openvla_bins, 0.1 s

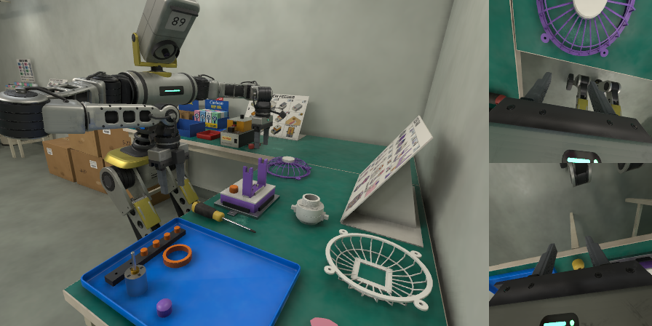R -212 67 745, 2 95 31, 51 -27 82, 55. L 74 -83 1095, -3 95 33, -51 27 -82, 70. Base. Camera 375, 3 -94 -33

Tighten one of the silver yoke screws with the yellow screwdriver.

134 132 126 121 132 117 140 128 128 128 128 128 128 162 128 128 128
